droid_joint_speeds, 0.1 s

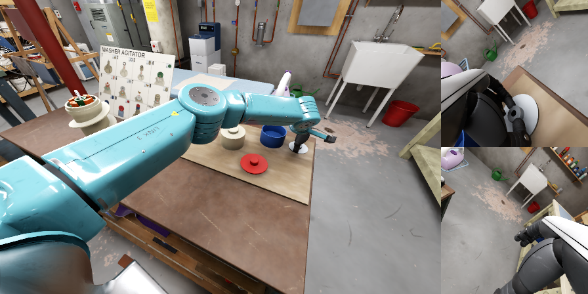R joints 153 65 -76 97 100 -115 35, 397 -368 421, 0 0 -100, 100 0 0, 96, tips 15 -12 123, 21 106 124, 4 106 125. L joints 103 4 -106 48 70 -53 56, 727 55 7, 1 0 -100, -100 1 -1, 9, tips 18 -29 106, 18 -63 108, 7 -43 69. Torso joints 207. Base. Head 33 42. Camera 182 46 426, 62 41 -67, 55 -84 0

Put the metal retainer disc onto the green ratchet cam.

[0.00, 0.00, 0.00, 0.00, 0.00, 0.00, 0.00, 0.00, 0.000, 0.000, 0.000, 0.000, 0.000, 0.000, 0.000, 0.000, 0.000, 0.10, 0.04, 0.07, 0.08, 0.03, -0.11, -0.03, 1.00, 0.000, 0.000, 0.000, 0.000, 0.000, 0.000, 0.000, 0.000, -0.011, 0.000, 0.000, 0.000, 0.00, 0.00, 0.00]
